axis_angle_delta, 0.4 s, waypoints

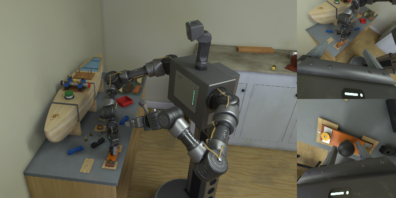R 485 -224 61, 6 3 -100, -1 -100 -3, 60. L 457 86 488, 0 -82 -57, -100 1 -3, 110. Base. Camera 937 1053 1273, -41 -75 -52, -89 46 4

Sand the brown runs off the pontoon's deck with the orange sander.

right position: 0.1 0.1 -0.1; rotation: 0.08 -0.49 0.87 34.7
left position: 0.0 0.0 0.0
base: 0.0 0.0 0.0
